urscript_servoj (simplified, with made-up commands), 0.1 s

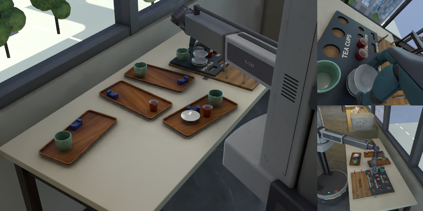R joints 7 84 276 -37 -81 88, 812 -203 902, 0 0 -100, 1 -100 0, 65, tips 15 7 122, 24 86 123, 6 87 123, -8 28 65, -17 31 57. Torso joints 680. Base. Camera -565 811 1755, 72 -42 -56, -51 -86 -2
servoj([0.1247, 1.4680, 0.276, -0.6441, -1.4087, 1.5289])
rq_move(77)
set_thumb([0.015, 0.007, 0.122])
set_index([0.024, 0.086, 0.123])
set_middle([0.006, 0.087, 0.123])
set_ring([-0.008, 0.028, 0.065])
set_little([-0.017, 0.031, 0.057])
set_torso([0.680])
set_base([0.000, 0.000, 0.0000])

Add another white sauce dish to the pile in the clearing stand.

servoj([0.1257, 1.4625, 0.277, -0.6475, -1.4019, 1.5338])
rq_move(117)
set_thumb([0.016, 0.020, 0.121])
set_index([0.023, 0.078, 0.123])
set_middle([0.006, 0.080, 0.122])
set_ring([-0.008, 0.029, 0.064])
set_base([0.000, 0.000, -0.0001])
